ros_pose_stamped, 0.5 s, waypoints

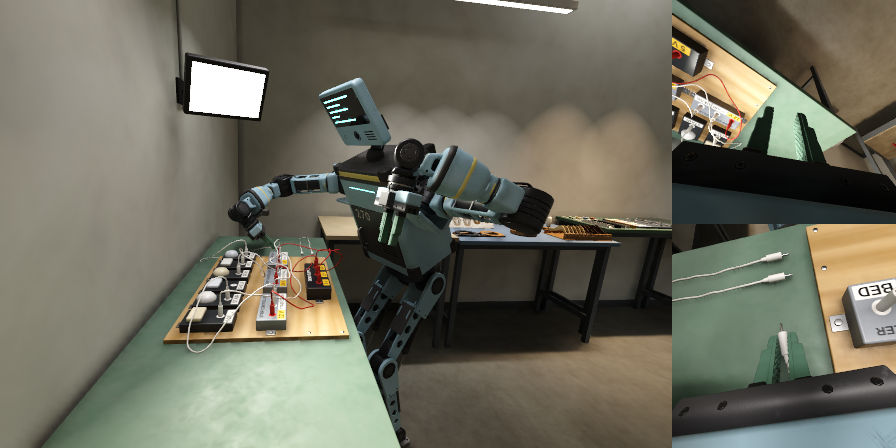R 398 -313 32, -65 22 -72, 32 95 1, 11. L 367 418 244, 20 1 -98, -3 100 0, 27. Base. Camera 880 1024 443, -50 -84 -21, -86 50 5
right_pose: {position: {x: 0.3977, y: -0.3128, z: 0.0321}, orientation: {x: -0.148, y: -0.917, z: -0.062, w: 0.367}}
right_gripper: {position: 0.0107}
left_pose: {position: {x: 0.3674, y: 0.4185, z: 0.2437}, orientation: {x: -0.013, y: 0.995, z: 0.002, w: 0.103}}
left_gripper: {position: 0.0266}
base: {forward: 0.0000, left: 0.0000, turn_left: 0.000}

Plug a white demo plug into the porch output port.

right_pose: {position: {x: 0.4135, y: -0.2749, z: 0.1721}, orientation: {x: 0.047, y: -0.967, z: 0.009, w: 0.250}}
right_gripper: {position: 0.0000}
left_pose: {position: {x: 0.3673, y: 0.4185, z: 0.2436}, orientation: {x: -0.013, y: 0.995, z: 0.002, w: 0.103}}
